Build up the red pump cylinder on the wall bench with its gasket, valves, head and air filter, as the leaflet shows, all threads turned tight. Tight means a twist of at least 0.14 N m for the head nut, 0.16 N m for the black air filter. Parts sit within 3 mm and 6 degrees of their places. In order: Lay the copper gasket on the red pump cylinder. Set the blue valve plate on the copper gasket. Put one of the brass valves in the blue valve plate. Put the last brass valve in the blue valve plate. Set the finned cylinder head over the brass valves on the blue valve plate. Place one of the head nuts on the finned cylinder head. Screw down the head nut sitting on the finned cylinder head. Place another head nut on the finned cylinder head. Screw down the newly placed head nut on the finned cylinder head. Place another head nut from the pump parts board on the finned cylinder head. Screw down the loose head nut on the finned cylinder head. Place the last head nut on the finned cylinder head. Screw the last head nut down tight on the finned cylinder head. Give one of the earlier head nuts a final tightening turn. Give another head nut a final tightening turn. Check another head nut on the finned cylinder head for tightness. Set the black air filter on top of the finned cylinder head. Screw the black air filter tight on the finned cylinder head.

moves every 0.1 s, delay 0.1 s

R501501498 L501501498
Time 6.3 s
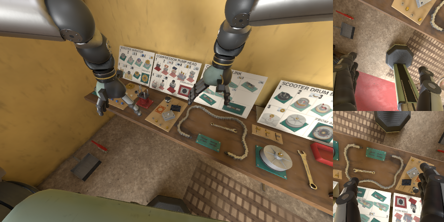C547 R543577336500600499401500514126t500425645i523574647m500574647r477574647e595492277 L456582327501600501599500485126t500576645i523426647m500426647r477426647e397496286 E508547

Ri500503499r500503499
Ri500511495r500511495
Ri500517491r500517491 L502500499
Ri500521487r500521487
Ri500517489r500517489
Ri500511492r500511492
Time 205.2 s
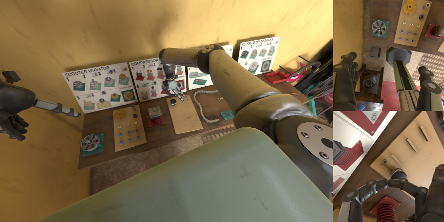C557 R509664391508599489588488454000t500490629i523599633m500506631r477602630e541560344 L408577292500600501592500538126t500576645i523426647m500426647r477426647e377493223 E477557

R501500498t500502498i500502499m500496497r500498501
Rt500502498i500499500r500496503
R502500499i500499500m500497498
R503504501500503501500t500498499i500501499m500501499r500500501
R504511503499506503500t500493500i500504497m500508500r500503498
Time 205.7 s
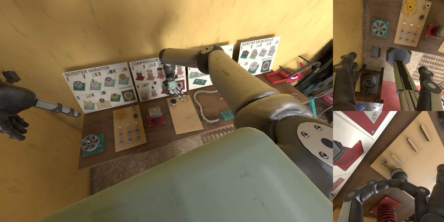C557 R509664391508599489588488454000t500491629i523598633m500505630r477599632e541560343 L408577292500600501592500538126t500576645i523426647m500426647r477426647e377493223 E477557

R505517505499510505500t500490500i500504497m500512500r500504497
R506519506499512506500
R506516505499509505500i500501499
R504511502499505503500
hold
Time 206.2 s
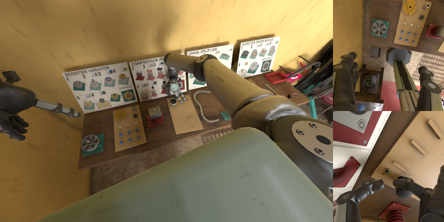C557 R511673394498599486580493440017t500482629i523602630m500517630r477603629e538569341 L408577292500600501592500538126t500576645i523426647m500426647r477426647e377493223 E477557

R501500498501501501500
hold
hold
hold
hold
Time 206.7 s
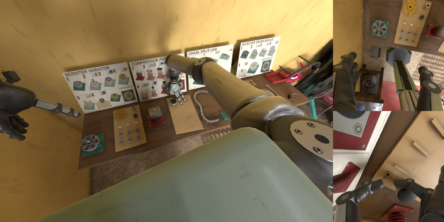C557 R511675395496599486578494438019t500481629i523602629m500517630r477603629e538570341 L408577292500600501592500538126t500576645i523426647m500426647r477426647e377493223 E477557

R500498497
R500498496
R501498495
hold
hold
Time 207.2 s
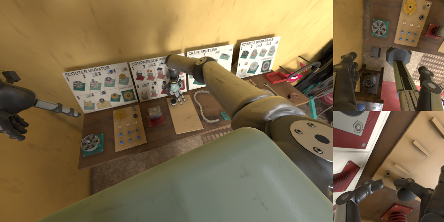C557 R511674395496599486579494438019t500481629i523602629m500517630r477603629e539570341 L408577292500600501592499538126t500576645i523426647m500426647r477426647e378493223 E477557

hold
hold
R502505498499500499500
R502510499
R499511498
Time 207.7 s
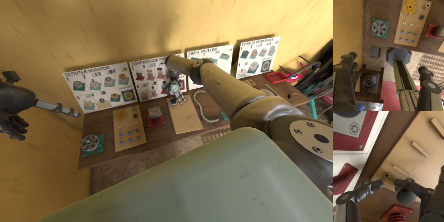C557 R511677395497599485578493438019t500481629i523602629m500517630r477603629e533573339 L408577292500600501592500538126t500576645i523426647m500426647r477426647e377493223 E477557

R501510498
R502509497
R502506497
hold
R501500497
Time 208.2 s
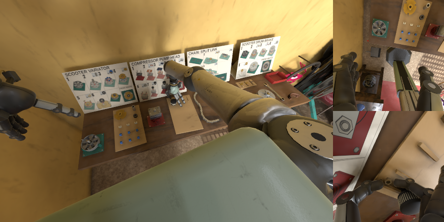C557 R511681395497599485579493438019t500481629i523602629m500517630r477603629e530577337 L408577292500600501592500538126t500576645i523426647m500426647r477426647e377493223 E477557

R501499498
hold
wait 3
R502499497
R503499497
hold
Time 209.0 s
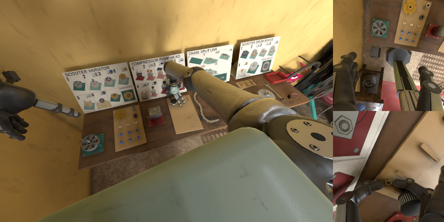C557 R512682395497599485579493438019t500481629i523602629m500517630r477603629e530577337 L408577292500600501592500538126t500576645i523426647m500426647r477426647e377493223 E477557

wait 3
R501499497
R501500497
hold
R501500497t500504500m500497500
Rt500505501m500495501
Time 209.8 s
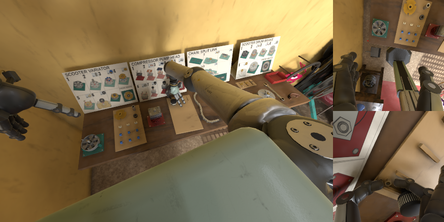C557 R512682395497599485579493438018t500481628i523602629m500517630r477603629e530578337 L408577292500600501592500538126t500576645i523426647m500426647r477426647e377493223 E477557

Rt500505501
Rm500495500
Rt500503500m500494499
Rt500499500m500498499
Rt500500498i500498502m500496497r500498501
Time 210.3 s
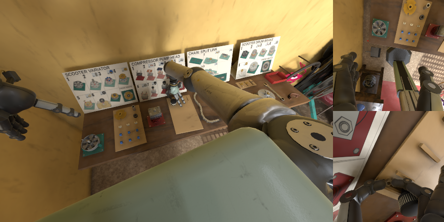C557 R512682395497599485579493438009t500486629i523602629m500513631r477603629e530578337 L408577292500600501592499538126t500576645i523426647m500426647r477426647e377493223 E477557

Rt500501498i500494505m500495497r500495504
R502499497t500503499r500494505
Ri500494505r500494505
Ri500494505r500494505
Rt500503499i500493505m500496499r500494505
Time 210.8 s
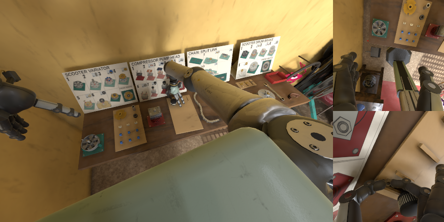C557 R512682395497599485579493438008t500486628i523596635m500511630r477596635e530578337 L408577292500600501592500538126t500576645i523426647m500426647r477426647e377493223 E477557

R501500497m500495498r500493505
Rr500495503
Ri500495503m500496499r500499501
R501493498i500494504r500499500
R501483497
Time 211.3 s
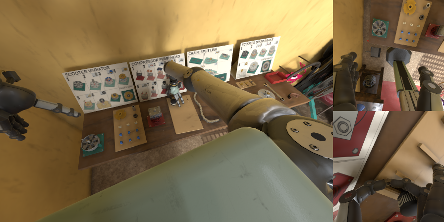C557 R512681395497599485578493438007t500486628i523592637m500511630r477590639e530578337 L408577292500600501592500538126t500576645i523426647m500426647r477426647e377493223 E477557

R501472497t500503498i500495503m500495498r500499500
R500462495500499500500t500502499i500498501m500497499r500498501e530466515
R498459491500495500500i500500499r500499500e532465513
R494464485500491500500i500503498r500501500
R488472479499487500500r500502499
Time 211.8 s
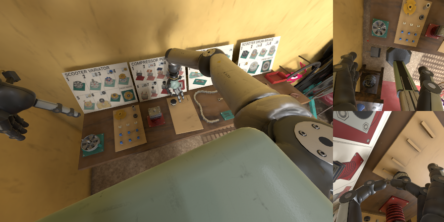C557 R511665393498599486581494442007t500486628i523586641m500511631r477587640e543563343 L408577291500600501592500538126t500576645i523426647m500426647r477426647e377493223 E477557

R483474473499484500500
R477475466499482500500i500502499r500501499e506475501
R474477459499482500500e502476501 Le500500503
R470477452499483500500e496477501
R466477449500483500500e488476499
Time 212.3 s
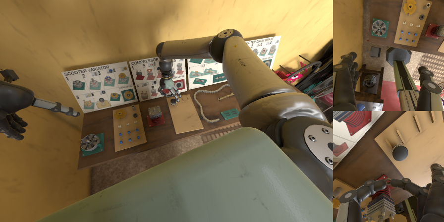C557 R499651376502599485595493470007t500486628i523590639m500511631r477590639e551550345 L408577292500600501592499538126t500576645i523426647m500426647r477426647e378494223 E477557

R467482448499482500500e482483498
R466481450499482500500e477483497
R469483454499483500500e475481496
R474485461499483500500e475483495
R481492469499483500500e477490495
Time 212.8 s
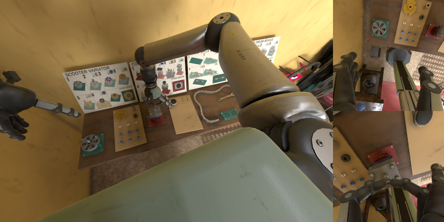C557 R480641349508599487600493505007t500486628i523590639m500511631r477590639e540537343 L408578292500600501592499538126t500576645i523426647m500426647r477426647e378493223 E477557

R486499476500485500500
R491508484499489500500
R496517492499493501500
R500516497
R501507499
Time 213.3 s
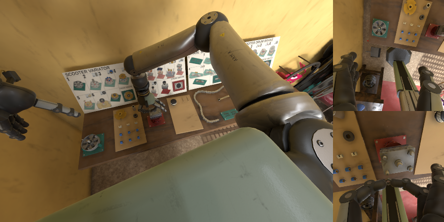C557 R475645342510599488597493523007t500486628i523590639m500511631r477590639e534538342 L408578292500600501592499538126t500576645i523426647m500426647r477426647e378493223 E477557

R501501499
hold
hold
hold
hold
R501500501
